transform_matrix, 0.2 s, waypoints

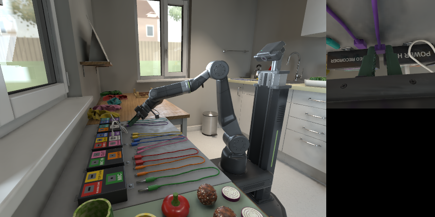R 649 -215 779, 74 -3 -67, 3 100 0, 16. Base. Camera 713 714 1103, -27 -93 -25, -96 28 -2
matrix: -0.668 0.031 0.743 0.649 0.018 1.000 -0.025 -0.215 -0.744 -0.004 -0.668 0.779; gripper: 0.016
base: 0.000 0.000 0.000

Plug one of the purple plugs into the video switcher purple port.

matrix: -0.675 -0.050 0.736 0.628 -0.100 0.995 -0.024 -0.213 -0.731 -0.090 -0.676 0.814; gripper: 0.000
